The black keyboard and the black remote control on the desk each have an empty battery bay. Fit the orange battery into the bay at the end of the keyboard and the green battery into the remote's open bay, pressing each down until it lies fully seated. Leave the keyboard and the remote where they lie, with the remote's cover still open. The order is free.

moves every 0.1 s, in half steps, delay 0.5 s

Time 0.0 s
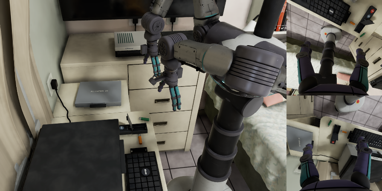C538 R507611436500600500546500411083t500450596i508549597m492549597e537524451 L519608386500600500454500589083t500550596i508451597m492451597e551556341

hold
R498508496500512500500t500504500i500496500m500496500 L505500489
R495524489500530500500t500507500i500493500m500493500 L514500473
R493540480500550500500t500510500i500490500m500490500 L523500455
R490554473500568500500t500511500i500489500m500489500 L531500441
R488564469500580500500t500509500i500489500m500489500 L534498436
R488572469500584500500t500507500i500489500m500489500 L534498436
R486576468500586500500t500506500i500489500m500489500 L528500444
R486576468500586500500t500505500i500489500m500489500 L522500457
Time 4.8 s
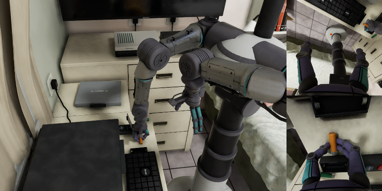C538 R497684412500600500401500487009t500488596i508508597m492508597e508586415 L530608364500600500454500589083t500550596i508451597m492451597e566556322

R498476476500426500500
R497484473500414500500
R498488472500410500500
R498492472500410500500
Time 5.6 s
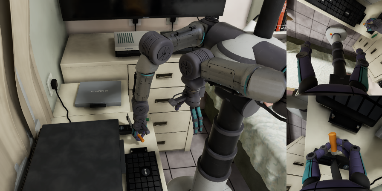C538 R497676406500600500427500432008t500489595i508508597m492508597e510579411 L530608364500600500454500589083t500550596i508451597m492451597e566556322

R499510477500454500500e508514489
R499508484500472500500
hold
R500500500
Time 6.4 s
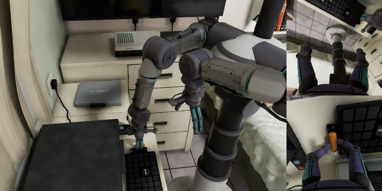C538 R496676396500600500513500401008t500489595i508508597m492508597e512581408 L530608364500600500454500589083t500550596i508451597m492451597e566556322

R501518498
R500516500
R500514500
R500512500
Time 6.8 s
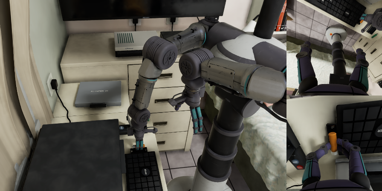C538 R496677396500600500513500401008t500489595i508508597m492508597e512582408 L530608364500600500454500589083t500550596i508451597m492451597e566556322

R500508500
hold
R502504501
hold
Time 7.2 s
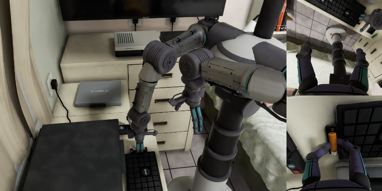C538 R496680396500600500514500401008t500489595i508508597m492508597e512586408 L530608364500600500454500589083t500550596i508451597m492451597e566556322

Rt500519490i500484492
R500502500t500510496i500492497m500492497
R500500500t500499500i500499500m500499500
R502498501i500501500m500501500
R502496501
R500492500t500500499i500501500m500501500
R500484500t500499500i500501500m500501500
R502484501t500498500i500502500m500502500
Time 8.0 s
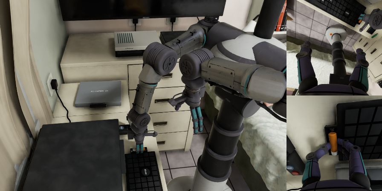C538 R496681396500600500514500401009t500488595i508509597m492509597e513586408 L530608364500600500454500589083t500550596i508451597m492451597e566556322

Ri500504500m500504500
hold
Rt500499501
Ri500500499m500500499
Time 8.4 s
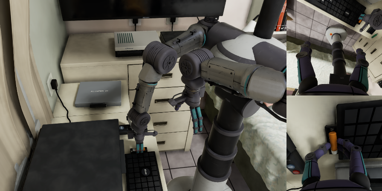C538 R496679396500600500514500401012t500487595i508510597m492510597e512584408 L530608364500600500454500589083t500550596i508451597m492451597e566556322

Rt500510500i500490499m500491499
Ri500491499
Ri500492499m500492499
hold
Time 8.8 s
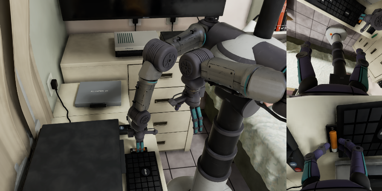C538 R497678396500600500514500401017t500485596i508514597m492514597e512583408 L530608364500600500454500589083t500550596i508451597m492451597e566556322

Rt500501500i500498500m500498500
hold
hold
Rm500499500
hold
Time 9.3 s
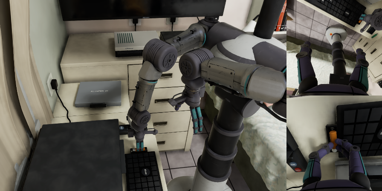C538 R497678396500600500514500401000t500495596i508506596m492506596e512583408 L530608364500600500454500589083t500550596i508451597m492451597e566556322

hold
R500506500
R500510500
R500514500
R500516500
R500518500t500502499i500498499
R500518500t500503499m500498499
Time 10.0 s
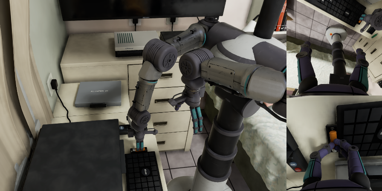C538 R496679396500600500514500401000t500495596i508504596m492504596e512584408 L530608364500600500454500589083t500550596i508451597m492451597e566556322

R499518502t500504498i500497499m500497499
R502520501t500506498i500496499m500495499 L500500500
R502520501t500508498i500495499
hold
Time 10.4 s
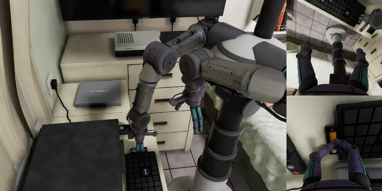C538 R496681396500600500514500401000t500494596i508505596m492505596e513586408 L530608364500600500454500589083t500550596i508451597m492451597e566556322

hold
R500502503t500504499i500498500m500498500
R501484506t500500499i500500499m500500499
R502468524500504500500t500498500i500500499m500500499
